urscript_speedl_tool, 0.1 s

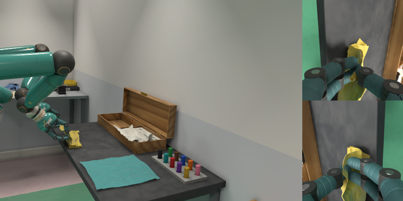R -380 445 1250, 63 69 35, -60 73 -33, 0, tips 0 -11 145, 12 1 147, -12 1 146. L -474 441 1424, 63 70 34, 61 -72 33, 0, tips 0 5 146, 12 -1 146, -12 -3 148. Base. Camera 508, 1 19 98, 100 -6 0

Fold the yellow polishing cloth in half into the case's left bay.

speedl(in_tool([0.004, -0.079, -0.043, -0.22, -0.02, 0.03]), a=5) # right
rq_move(255) # right
set_thumb([0.000, 0.012, -0.010]) # right
set_index([0.000, -0.012, -0.010]) # right
set_middle([0.000, 0.000, 0.000]) # right
speedl(in_tool([0.007, 0.067, -0.035, 0.26, 0.02, 0.02]), a=5) # left
rq_move(255) # left
set_thumb([0.000, 0.000, 0.000]) # left
set_index([0.000, 0.000, 0.000]) # left
set_middle([0.000, 0.000, 0.000]) # left
set_base([0.000, 0.000, 0.00])
